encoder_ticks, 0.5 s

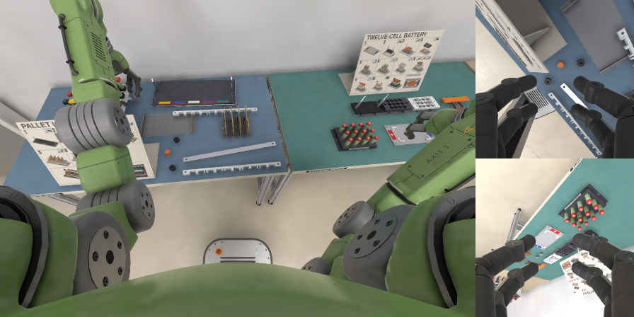R joints 46 -24 92 73 125 142 34, 396 -520 383, 35 -36 -87, 71 71 0, 40, tips 18 -28 147, 18 28 147, -18 28 147, -18 -28 147. L joints 18 38 65 10 109 156 -119, 591 379 344, -8 4 -100, 84 -54 -9, 40, tips 18 28 146, 18 -28 147, -18 -28 147, -18 28 147. Torso joints 840. Base. Head 0 62. Camera 99 0 818, 47 0 -88, 0 -100 0
2574,1769,3090,2877,3475,3660,2434,40,18,-28,147,18,28,147,-18,28,147,-18,-28,147,2251,2475,2788,2156,3288,3821,695,40,18,28,146,18,-28,147,-18,-28,147,-18,28,147,840,0,0,2048,2048,2753

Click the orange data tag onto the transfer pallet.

2572,1773,3097,2869,3470,3665,2431,40,18,-28,147,18,28,147,-18,28,147,-18,-28,147,2153,2167,2975,2293,3324,3721,553,40,18,28,146,18,-29,146,-18,-28,146,-18,28,146,837,0,0,2048,2050,2753
